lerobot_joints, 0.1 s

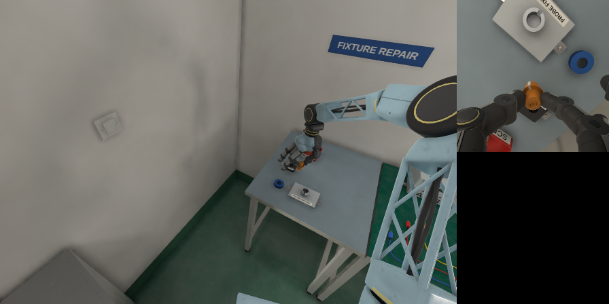R joints 21 46 36 89 -32 55 -81, 802 36 129, 1 -1 -100, -29 96 -1, 15, tips 0 -20 175, 30 96 176, 0 18 177, -30 98 176. Torso joints 479. Camera 22 222 837, 72 17 -67, 23 -97 0
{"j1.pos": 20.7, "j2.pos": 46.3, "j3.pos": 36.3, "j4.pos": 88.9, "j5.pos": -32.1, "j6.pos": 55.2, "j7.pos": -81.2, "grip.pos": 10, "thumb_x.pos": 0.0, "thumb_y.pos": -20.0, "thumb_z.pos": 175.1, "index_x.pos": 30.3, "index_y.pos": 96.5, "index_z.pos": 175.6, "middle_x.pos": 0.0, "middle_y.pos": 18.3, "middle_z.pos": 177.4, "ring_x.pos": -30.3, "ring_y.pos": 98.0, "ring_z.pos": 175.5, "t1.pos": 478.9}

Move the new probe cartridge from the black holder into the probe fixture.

{"j1.pos": 19.9, "j2.pos": 41.3, "j3.pos": 31.3, "j4.pos": 95.6, "j5.pos": -26.9, "j6.pos": 50.9, "j7.pos": -61.7, "grip.pos": 0, "thumb_x.pos": 0.0, "thumb_y.pos": 2.6, "thumb_z.pos": 164.7, "index_x.pos": 30.3, "index_y.pos": 94.4, "index_z.pos": 176.7, "middle_x.pos": 0.0, "middle_y.pos": -16.9, "middle_z.pos": 158.7, "ring_x.pos": -30.3, "ring_y.pos": 97.8, "ring_z.pos": 175.7, "t1.pos": 478.8}
